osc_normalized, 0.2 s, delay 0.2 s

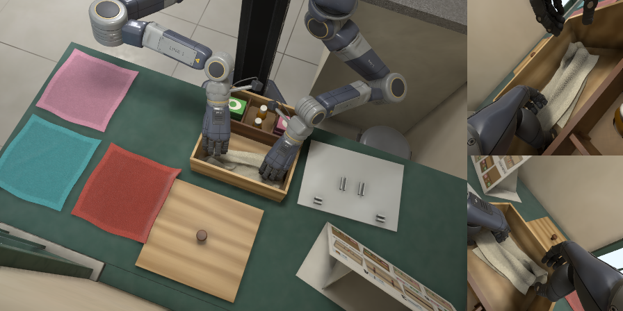R 477 39 124, 6 0 -100, 94 34 6, 41, tips 15 19 124, 21 75 125, 4 75 125, -13 75 122, -27 77 110. L 456 203 25, 4 -1 -100, -95 29 -4, 54, tips 15 -14 124, 21 -83 126, 5 -82 125, -12 -76 121, -28 -78 109. Base. Camera 891 154 1130, -36 -6 -93, -33 94 7

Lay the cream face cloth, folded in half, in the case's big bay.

[0.009, 0.005, -0.126, 0.000, 0.000, 0.000, 0.09, 0.000, 0.000, 0.000, 0.000, 0.000, 0.000, 0.000, 0.000, 0.000, 0.000, 0.000, 0.000, 0.000, 0.000, 0.000, 0.000, 0.000, 0.000, 0.000, 0.000, 0.000, -0.09, 0.000, 0.000, 0.000, 0.000, 0.000, 0.000, 0.000, 0.000, 0.000, 0.000, 0.000, 0.000, 0.000, 0.000, 0.000, 0.000, 0.000, 0.000]
